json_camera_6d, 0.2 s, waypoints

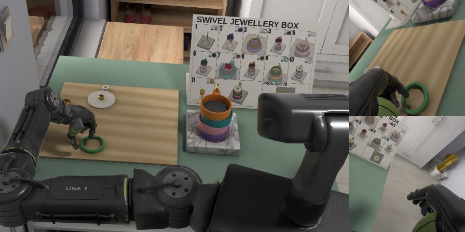R 455 5 1016, -7 76 65, 30 -60 74, 96, tips 15 -12 123, 21 106 124, 4 106 125, -13 107 122, -28 104 102. L -260 68 1275, -7 75 66, -60 49 -63, 26, tips 15 -19 124, 15 -75 126, 6 -44 75, -10 -40 66, -21 -39 60. Base. Camera 951, 7 -76 -65
{"right": {"position": [0.455, 0.005, 1.016], "rotation": [-0.952, -0.244, 0.186, 0.299, -0.603, 0.740], "gripper": 0.096, "thumb": [0.015, -0.012, 0.123], "index": [0.021, 0.106, 0.124], "middle": [0.004, 0.106, 0.125], "ring": [-0.013, 0.107, 0.122], "little": [-0.028, 0.104, 0.102]}, "left": {"position": [-0.260, 0.068, 1.275], "rotation": [0.797, 0.434, -0.420, -0.601, 0.495, -0.628], "gripper": 0.026, "thumb": [0.015, -0.019, 0.124], "index": [0.015, -0.075, 0.126], "middle": [0.006, -0.044, 0.075], "ring": [-0.010, -0.040, 0.066], "little": [-0.021, -0.039, 0.060]}, "base": [0.000, 0.000, 0.000]}

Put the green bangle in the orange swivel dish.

{"right": {"position": [0.455, 0.005, 1.016], "rotation": [-0.952, -0.244, 0.186, 0.299, -0.603, 0.740], "gripper": 0.096, "thumb": [0.015, -0.012, 0.123], "index": [0.021, 0.106, 0.124], "middle": [0.004, 0.106, 0.125], "ring": [-0.013, 0.107, 0.122], "little": [-0.028, 0.104, 0.102]}, "left": {"position": [-0.260, 0.081, 1.288], "rotation": [0.797, 0.434, -0.420, -0.600, 0.494, -0.629], "gripper": 0.021, "thumb": [0.015, -0.023, 0.124], "index": [0.015, -0.071, 0.126], "middle": [0.005, -0.044, 0.074], "ring": [-0.010, -0.040, 0.065], "little": [-0.020, -0.039, 0.060]}, "base": [0.000, 0.000, 0.000]}
